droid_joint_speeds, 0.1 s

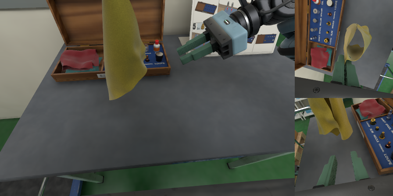R joints 113 53 -61 106 -56 65 -41, 514 -121 159, 0 85 -53, 100 -1 0, 30. L joints 164 14 -85 74 -67 107 -25, 509 51 334, 20 -1 -98, -98 1 -20, 2. Torso joints 262. Base. Head -4 53. Camera 231 -5 353, 60 -4 -80, -7 -100 0

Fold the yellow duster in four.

[-0.06, 0.02, 0.06, 0.05, 0.06, -0.09, -0.02, 0.73, 0.00, 0.00, 0.00, 0.00, 0.00, 0.00, 0.00, 1.00, 0.000, 0.000, 0.000, 0.00, 0.00, 0.00]
